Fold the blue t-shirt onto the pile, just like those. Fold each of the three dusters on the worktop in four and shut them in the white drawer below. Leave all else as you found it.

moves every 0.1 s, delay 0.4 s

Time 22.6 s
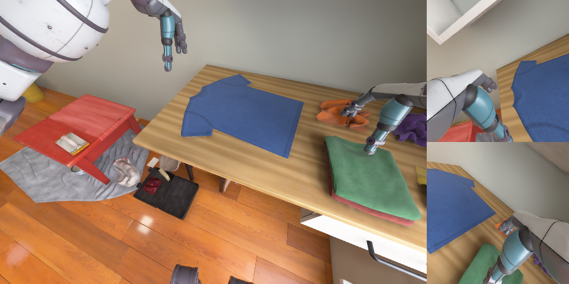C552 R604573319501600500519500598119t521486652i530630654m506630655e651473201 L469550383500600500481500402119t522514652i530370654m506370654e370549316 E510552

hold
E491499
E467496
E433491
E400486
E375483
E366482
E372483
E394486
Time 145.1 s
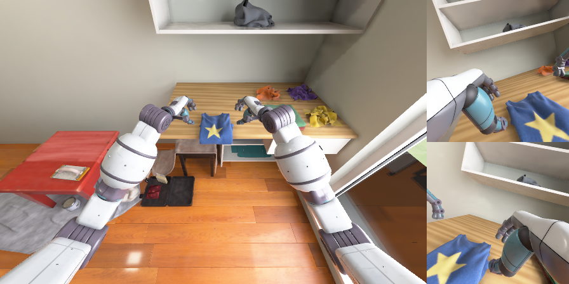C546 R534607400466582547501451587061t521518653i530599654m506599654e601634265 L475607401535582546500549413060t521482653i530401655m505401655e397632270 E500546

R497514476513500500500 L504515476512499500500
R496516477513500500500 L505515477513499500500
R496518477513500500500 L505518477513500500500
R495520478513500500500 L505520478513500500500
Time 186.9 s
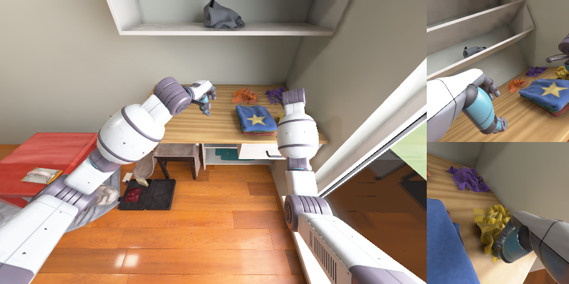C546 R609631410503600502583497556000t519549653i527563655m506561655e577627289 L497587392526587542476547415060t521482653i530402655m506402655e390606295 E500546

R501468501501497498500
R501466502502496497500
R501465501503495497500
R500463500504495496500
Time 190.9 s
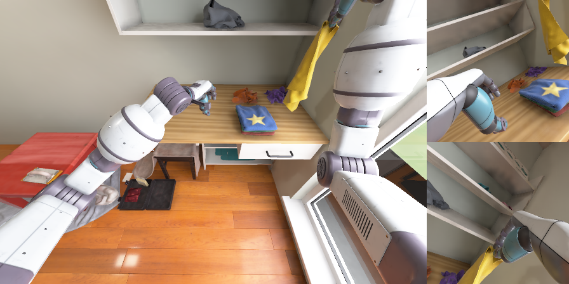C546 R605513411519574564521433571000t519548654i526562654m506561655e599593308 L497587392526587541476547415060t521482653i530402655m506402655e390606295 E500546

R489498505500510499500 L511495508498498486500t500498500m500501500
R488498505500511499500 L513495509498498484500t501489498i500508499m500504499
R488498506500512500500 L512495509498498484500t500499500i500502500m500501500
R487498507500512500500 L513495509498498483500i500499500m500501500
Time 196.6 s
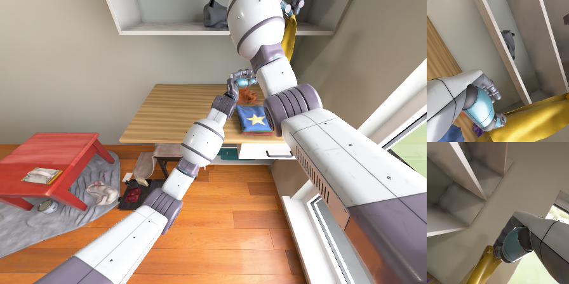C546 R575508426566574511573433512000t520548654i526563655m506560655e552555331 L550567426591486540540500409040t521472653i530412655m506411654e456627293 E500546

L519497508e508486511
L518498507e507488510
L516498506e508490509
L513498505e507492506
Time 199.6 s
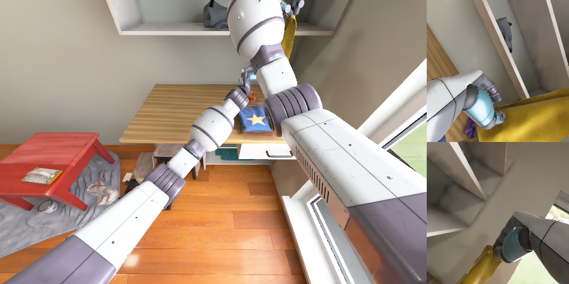C546 R575508426566574511573433512000t520548654i526563655m506560655e552555331 L563565437590485540540500409028t522466653i530418654m506417654e458611308 E500546

hold
hold
L496500497
L491500494
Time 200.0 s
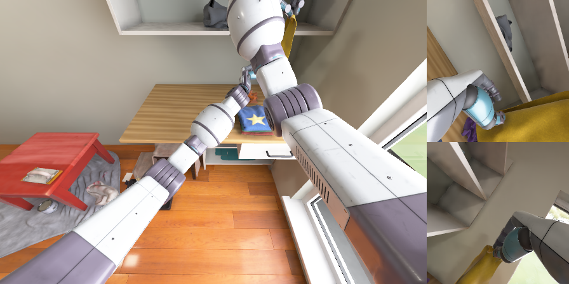C546 R575508426566574511573433512000t520548654i526563655m506560655e552555331 L564565440591485540540500408030t521467653i530417655m506417654e458608310 E500546

L487501491
L486501490
L485504490
L485505490
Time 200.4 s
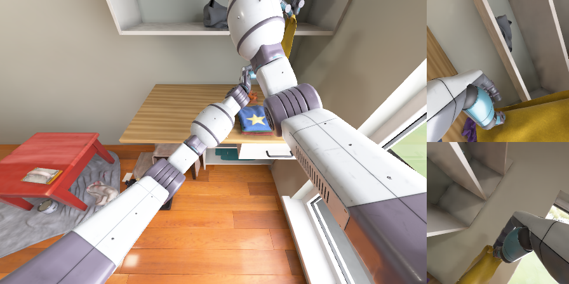C546 R575508426566574511573433512000t520548654i526563655m506560655e552555331 L564565439591485540540500409030t521467653i530417655m506417654e457609310 E500546

L485506490e481508494
L486507491e482507494
L486510492
L488510492
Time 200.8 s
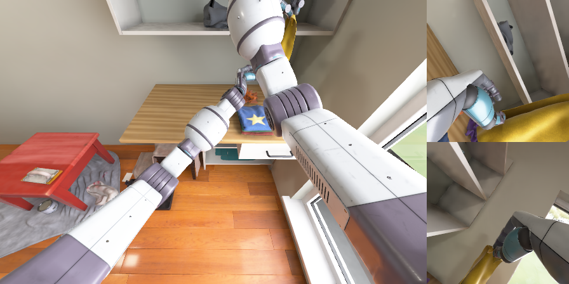C546 R575508426566574511573433512000t520548654i526563655m506560655e552555331 L558566436590486540541500409030t522467653i530417655m506417654e451612308 E500546

L489510494
L492510495
L495506498
hold
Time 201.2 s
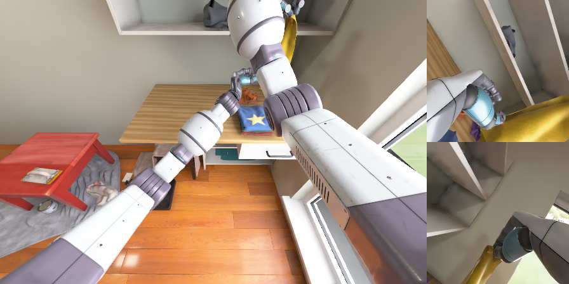C546 R575508426566574511573433512000t520548654i526563655m506560655e552555331 L552569432590486540541500409030t522467653i530417655m506417654e444616305 E500546

L500500500
hold
hold
hold
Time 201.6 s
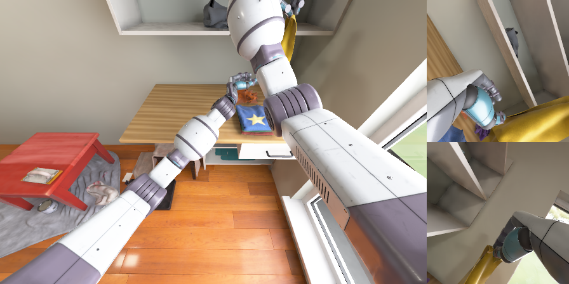C546 R575508426566574511573433512000t520548654i526563655m506560655e552555331 L548573430591486540540500409030t522467653i530417655m506417654e441619302 E500546

hold
hold
hold
hold
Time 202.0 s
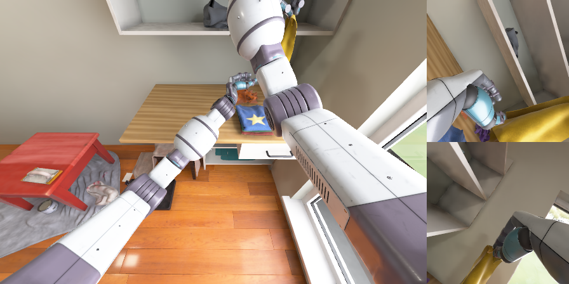C546 R575508426566574511573433512000t520548654i526563655m506560655e552555331 L548573430591485540540500408030t522467653i530417655m506417654e441619302 E500546

hold
hold
hold
hold
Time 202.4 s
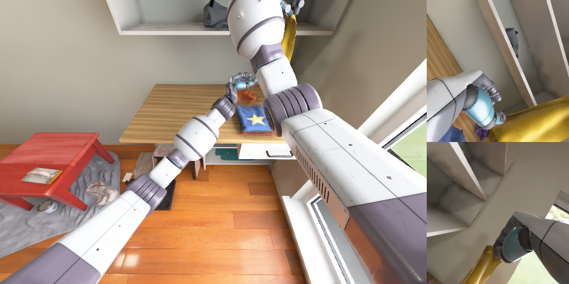C546 R575508426566574511573433512000t520548654i526563655m506560655e552555331 L548573430591485540540500408030t522467653i530417655m506417654e441619302 E500546

hold
hold
hold
hold
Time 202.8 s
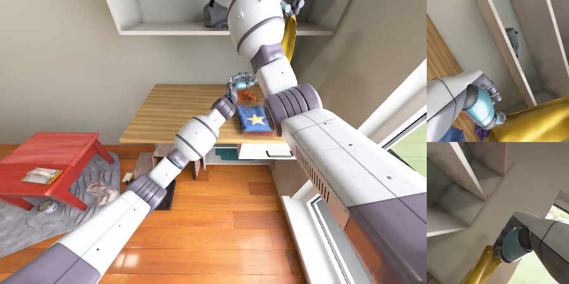C546 R575508426566574511573433512000t520548654i526563655m506560655e552555331 L548573430591485540540500408030t522467653i530417655m506417654e441619302 E500546

hold
hold
hold
hold
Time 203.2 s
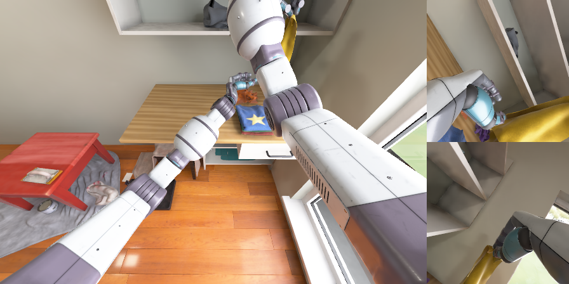C546 R575508426566574511573433512000t520548654i526563655m506560655e552555331 L548573430591485540540500408030t522467653i530417655m506417654e441619302 E500546

hold
hold
hold
hold
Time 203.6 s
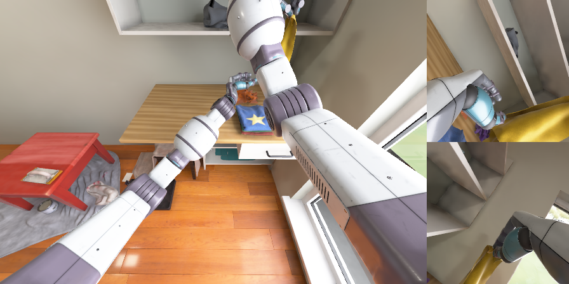C546 R575508426566574511573433512000t520548654i526563655m506560655e552555331 L548573430591485540540500408030t522467653i530417655m506417654e441619302 E500546

hold
hold
hold
hold
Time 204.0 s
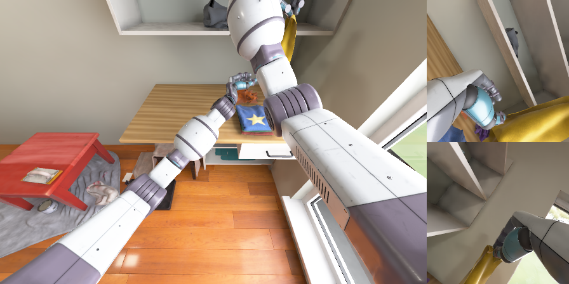C546 R575508426566574511573433512000t520548654i526563655m506560655e552555331 L548573430591485540540500408030t522467653i530417655m506417654e441619302 E500546

hold
hold
hold
hold
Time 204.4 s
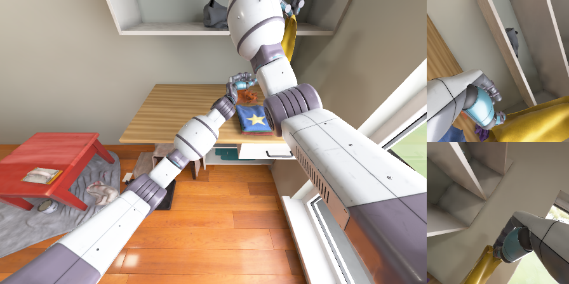C546 R575508426566574511573433512000t520548654i526563655m506560655e552555331 L548573430591485540540500408030t522467653i530417655m506417654e441619302 E500546

hold
hold
hold
hold
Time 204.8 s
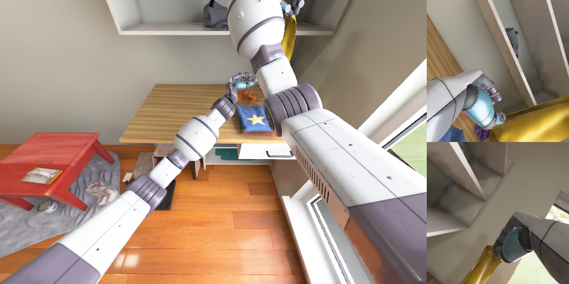C546 R575508426566574511573433512000t520548654i526563655m506560655e552555331 L548573430591485540540500408030t522467653i530417655m506417654e441619302 E500546

hold
hold
hold
hold
hold
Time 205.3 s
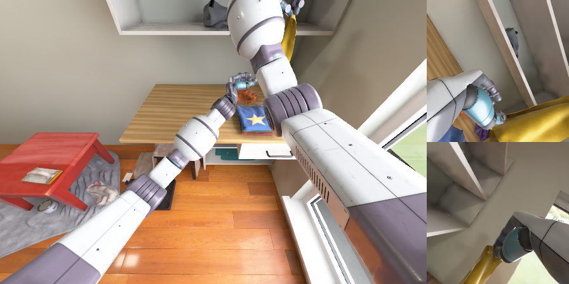C546 R575508426566574511573433512000t520548654i526563655m506560655e552555331 L548573430591485540540500408030t522467653i530417655m506417654e441619302 E500546

hold
hold
hold
L503496499500498500500
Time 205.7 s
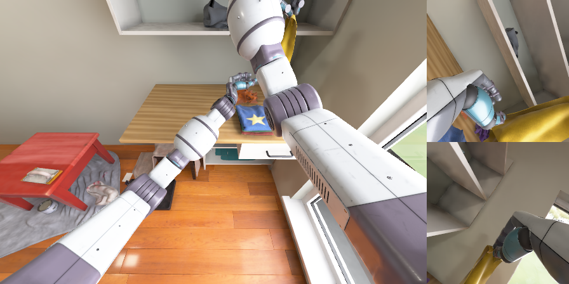C546 R575508426566574511573433512000t520548654i526563655m506560655e552555331 L548573430591485540540500408030t522467653i530417655m506417654e441619302 E500546

L506492498500497500500
L509490497500496500500
L509490498500495501500
L511490498500495500500e519501499
L511490499500495500500e520500499
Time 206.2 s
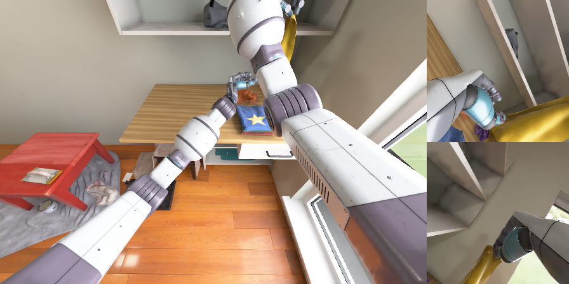C546 R575508426566574511573433512000t520548654i526563655m506560655e552555331 L549572429590485541542500409030t522467653i530417655m506417654e442619302 E500546

L511494499500495500500e519500499
L511496500500496500500e516499500
L512498502500497500500e512496503
L512499506e508492507
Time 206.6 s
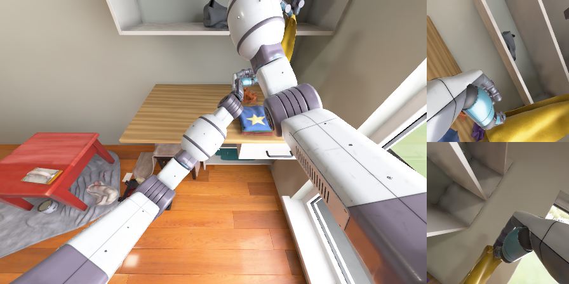C546 R575508426566574511573433512000t520548654i526563655m506560655e552555331 L553567429587486547547500412030t522467653i530417655m506417654e449620301 E500546

L510500509e503488511
L509500512e500485513
L509499513e503485512
L508501514e504485512
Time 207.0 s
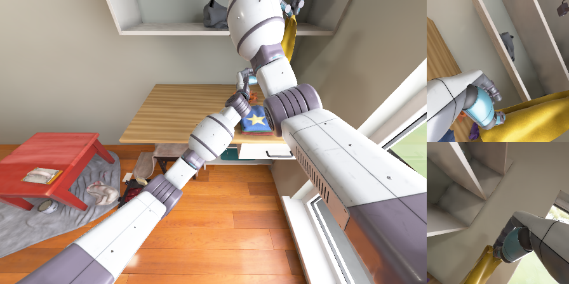C546 R575508426566574511573433512000t520548654i526563655m506560655e552555331 L558566430585486551552500414030t522467653i530417655m506417654e455619302 E500546

L508500513e503486511
L506500511e502487510
L503499507
hold
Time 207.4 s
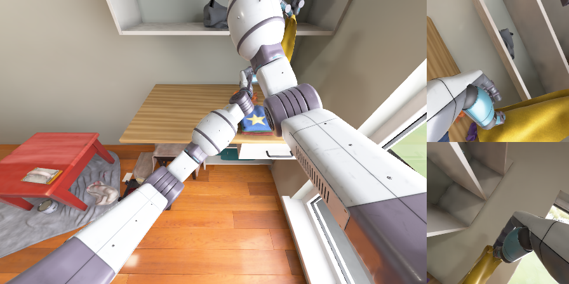C546 R575508426566574511573433512000t520548654i526563655m506560655e552555331 L562566435585486551552500414030t522467653i530417655m506417654e457614306 E500546

hold
hold
hold
L494500494
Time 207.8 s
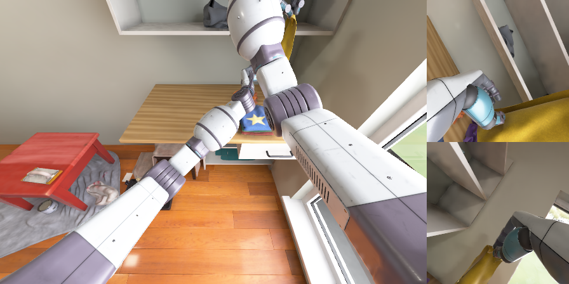C546 R575508426566574511573433512000t520548654i526563655m506560655e552555331 L564566438585486551552500414030t522467653i530417655m506417654e458609310 E500546

L487500487
L480500481
L477499479e470511492
L477500479e469510492
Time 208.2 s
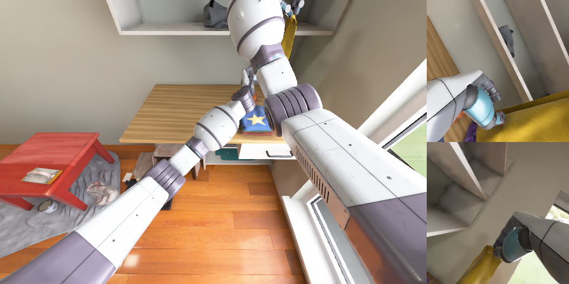C546 R574508426566574511573433512000t520548654i526563655m506560655e552555331 L563566438585486551552500415030t522467653i530417655m506417654e458609310 E500546

L478500479
L481501481
L484499484
L491499491
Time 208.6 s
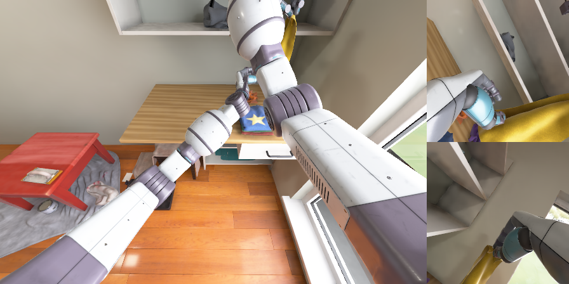C546 R575508426566574511573433512000t520548654i526563655m506560655e552555331 L555566431584486552552500415030t522467653i530417655m506417654e449614307 E500546

L496500497
hold
hold
hold
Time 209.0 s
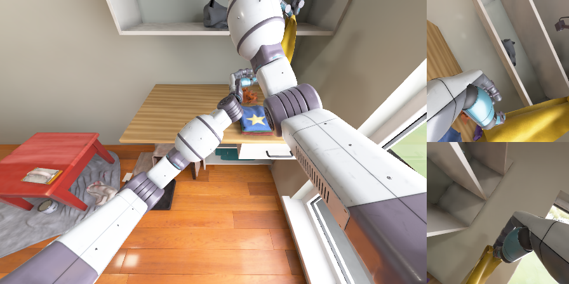C546 R575508426566574511573433512000t520548654i526563655m506560655e552555331 L548566423585486552552500415030t522467653i530417655m506417654e439618303 E500546

L499500500
L497501500500500501500
L492502502500499502500
L486503503500499504500
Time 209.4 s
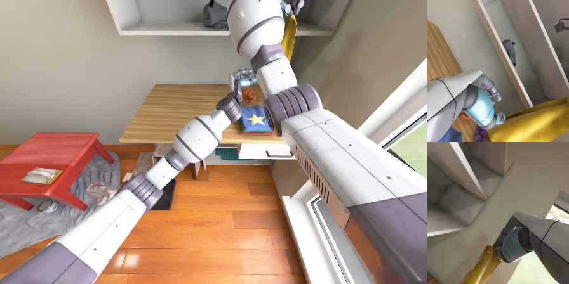C546 R575508426566574511573433512000t520548654i526563655m506560655e552555331 L547566423585486551552500414030t522467653i530417655m506417654e438618303 E500546

L481505504500499506500
L476506504499498507500e479497499
L471507504499498509500e477499497
L467507504499498510500e473498496
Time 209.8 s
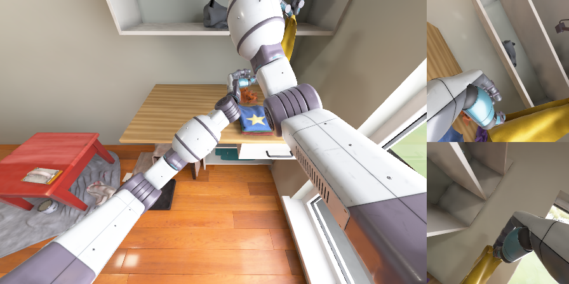C546 R575508426566574511573433512000t520548654i526563655m506560655e552555331 L545567423585488552553501415030t522467653i530417655m506417654e436618303 E500546

L462508504499498512500e468495496
L459507503499498513500e464493495
L455508501499499514500e461492493
L453508500499499515500e459491492
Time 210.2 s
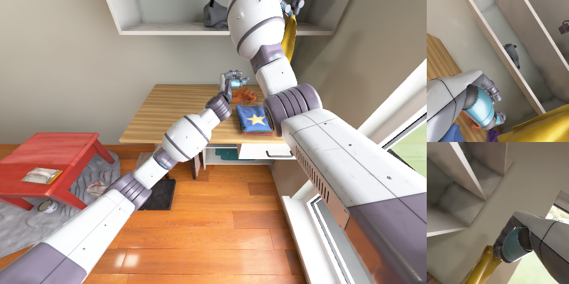C546 R575508426566574511573433512000t520548654i526563655m506560655e552555331 L535570425584498554554507416030t522467653i530417655m506417654e428617302 E500546

L451509498499499517500e457489490
L450508495498500518500e455487489
L448506492498500518500e454485487
L448506490498501519500e454483485
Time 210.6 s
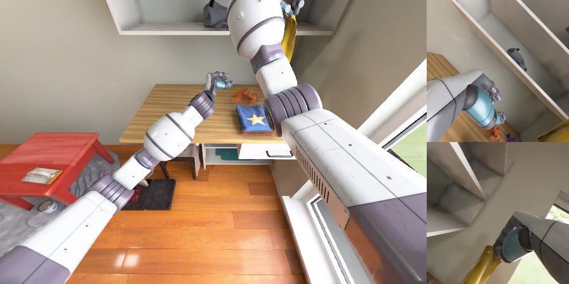C546 R575508426566574511573433512000t520548654i526563655m506560655e552555331 L517574426581514557555516418030t522467653i530417655m506417654e414615300 E500546

L448505487498502520500e454481484
L449504484497503520500e454479482
L451504482497504520500e456478481
L453502480497505520500e458476479
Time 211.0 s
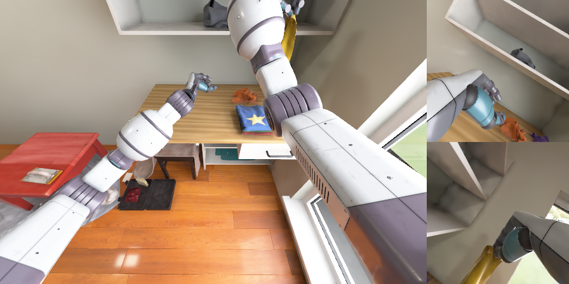C546 R575508426566574511573433512000t520548654i526563655m506560655e552555331 L496578424574535557550528418030t522467653i530417655m506417654e396610296 E500546

L455502477497505520500e459475478
L457500475497505520500e461474478
L460501474497506519500e464475477
L463499474497507518500e466474477
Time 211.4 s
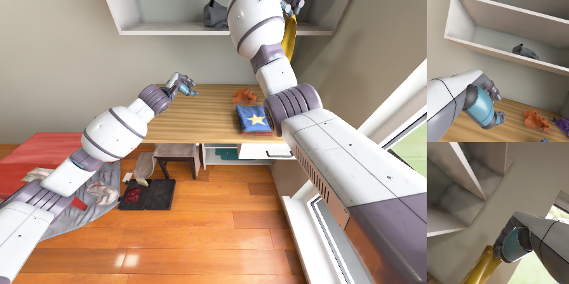C546 R575508426566574511573433512000t520548654i526563655m506560655e552555331 L474581417563556553537538415030t522467653i530417655m506417654e378602289 E500546

L466499473497507517500e469474477
L468498473497507516500e473475478
L472498474497507515500e476477479
L475498475497507514500e479478481
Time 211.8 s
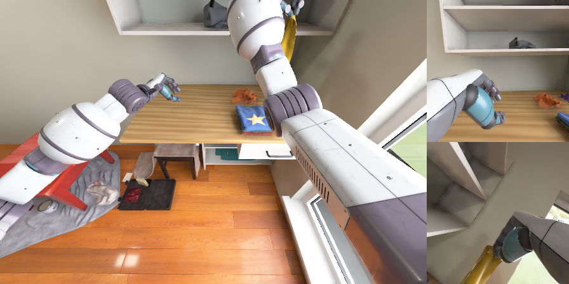C546 R575508426566574511573433512000t520548654i526563655m506560655e552555331 L456582407549574547519544412030t522467653i530417655m506417654e362593279 E500546

L478499477497507512500e482480482
L481499479497506510500e485482484
L485499482497505509500e488485487
L488498485498504508500e491487490
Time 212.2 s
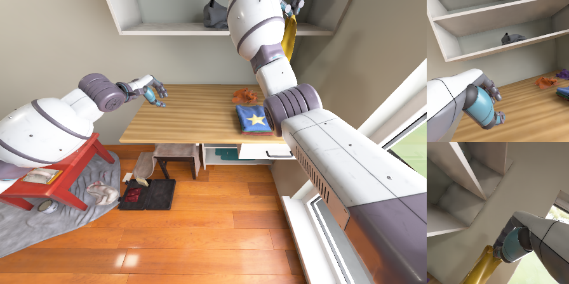C546 R575508426566574511573433512000t520548654i526563655m506560655e552555331 L443582396534584541501543410030t522467653i530417655m506417654e350583270 E500546

L490498489498503506500e492489491
L493500491498503504500e495492494
L496500495
hold
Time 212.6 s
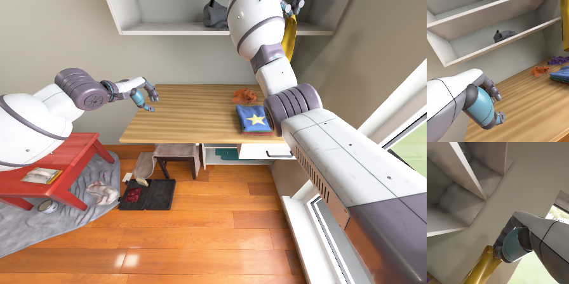C546 R575508426566574511573433512000t520548654i526563655m506560655e552555331 L435582387524590536487540409030t522467653i530417655m506417654e343575263 E500546

L500500500
hold
hold
hold
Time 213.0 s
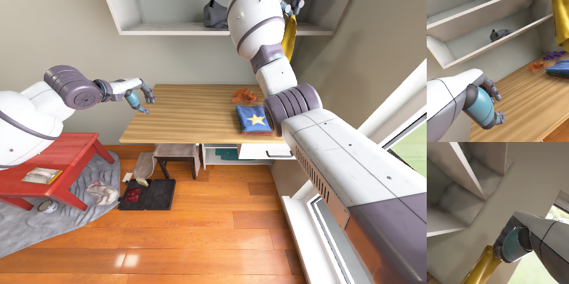C546 R575508426566574511573433512000t520548654i526563655m506560655e552555331 L432582384521592534482537409030t522467653i530417655m506417654e341572260 E500546

B500502499
B500506498
B501509497
B501512496
B502515494
B502519493
B502522492
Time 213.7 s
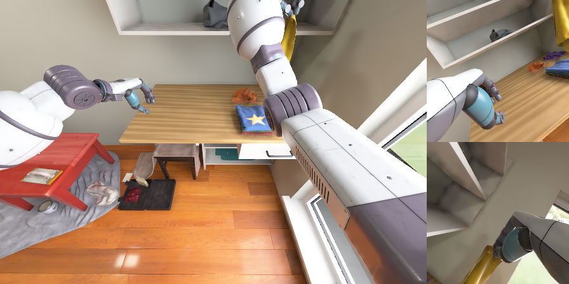C546 R575508426566574511574433512000t520548654i526563655m506560655e551555331 L432582384521592534482537409030t522467653i530417655m506417654e340572260 E500546

L499500500 B502524491
B502527490
B503529489
B503531488
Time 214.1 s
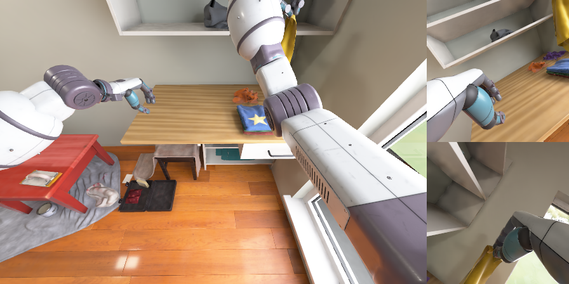C546 R575508426566574511573433512000t520548654i526563655m506560655e552555331 L432582384521592534483537409030t522467653i530417655m506417654e340572260 E500546

B503533488
B503536487
B504537486
B504539486
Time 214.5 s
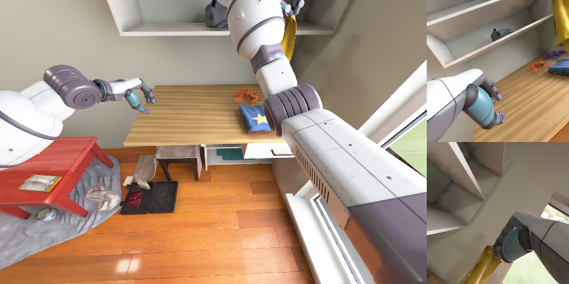C546 R575508426566574511573433512000t520548654i526563655m506560655e552555331 L432582384521592534483537409030t522467653i530417655m506417654e341572260 E500546

B504540486
B504540485
B504541484
B504541485
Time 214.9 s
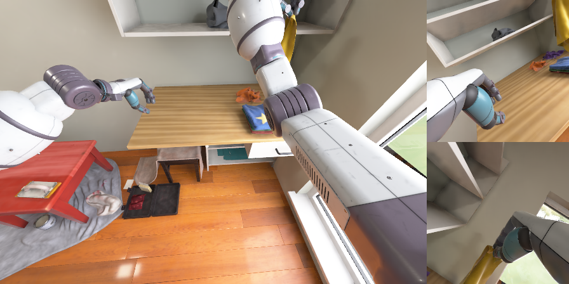C546 R575508426566574511573433512000t520548654i526563655m506560655e552555331 L432582384521592534483537409030t522467653i530417655m506417654e341572260 E500546

B504541485
B504541485
B504541485
B504540485
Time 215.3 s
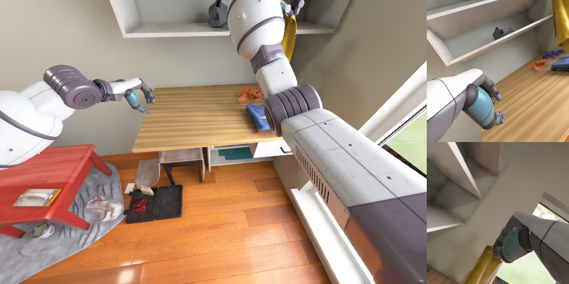C546 R574508426566574511573433512000t520548654i526563655m506560655e552555331 L432582384521592534483537409030t522467653i530417655m506417654e341572260 E500546

B504539486
B504537486
B503536487
B503534487
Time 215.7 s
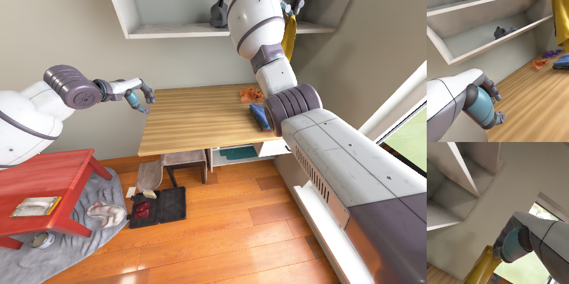C546 R575508426566574511573433512000t520548654i526563655m506560654e552555331 L432582384521592534483537409030t522467653i530417655m506417654e341572260 E500546

B503532488
B503530489
B503528490
B502525491
